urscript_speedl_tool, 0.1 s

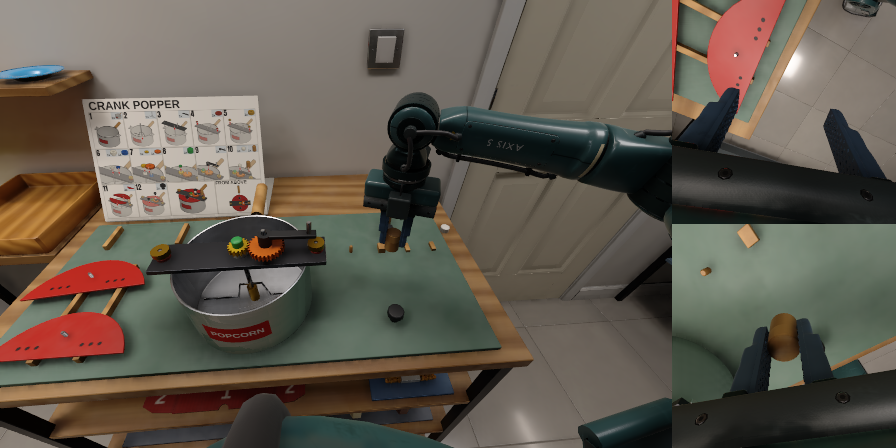R 103 345 366, 0 100 -1, 96 0 -28, 24. L -427 281 160, 1 100 0, 31 0 -95, 78. Base. Head -13 41. Camera 1314, 0 65 76, 100 0 0

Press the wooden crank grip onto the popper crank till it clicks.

speedl(in_tool([-0.093, -0.128, -0.151, -0.01, 0.01, -0.34]), a=5) # right
rq_move(255) # right
speedl(in_tool([0.000, 0.000, 0.000, 0.00, 0.00, 0.00]), a=5) # left
rq_move(75) # left
set_base([0.000, 0.000, 0.00])
set_head([0.00, 0.00])
